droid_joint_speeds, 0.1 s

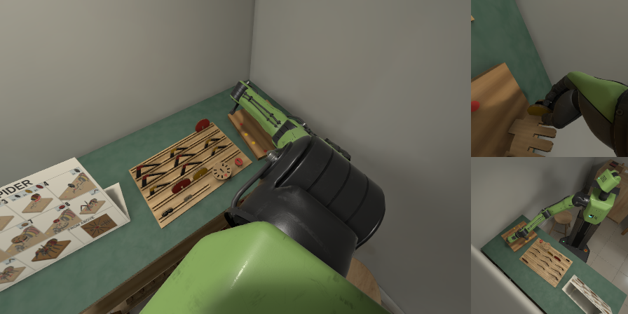R joints 16 45 64 -53 6, 481 -662 116, -24 -59 -77, 93 -37 0, 12, tips 15 33 124, 24 61 126, 6 61 125, -10 40 66. Torso joints 790. Base. Head -52 58. Camera 92 -55 731, 33 -42 -85, -79 -62 0

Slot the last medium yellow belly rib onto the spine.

[0.00, 0.00, 0.00, 0.00, 0.00, 0.87, 0.000, 0.000, 0.000, 0.000, 0.000, 0.000, 0.000, 0.000, 0.000, 0.000, 0.000, 0.000, 0.000, 0.000, 0.000, 0.00, 0.00, 0.00]
